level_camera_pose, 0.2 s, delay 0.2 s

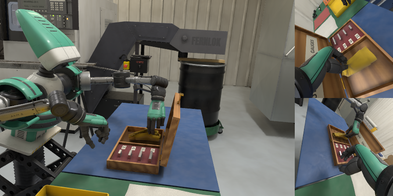R -158 382 765, 15 98 12, 66 -19 73, 23, tips 15 28 125, 24 66 125, 6 66 125, -10 41 66, -21 39 60. L 40 425 982, 2 99 14, 13 -14 98, 0, tips 15 -38 125, 24 -51 125, 7 -51 127, -10 -43 56, -22 -41 51. Base. Camera 1344, 1 27 96, 100 -5 0
R460595441515598512566481573023t500500500i500500500m500500500r500500500l500500500 L510606496502599514513486598000t500500500i500500500m500500500r500500500l500500500 B500500500

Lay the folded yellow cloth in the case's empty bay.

R470596455529591529547460579019t500502500i500498500m500498500l500500499 Lt502479492i498508497m498511495r500499500l501501500
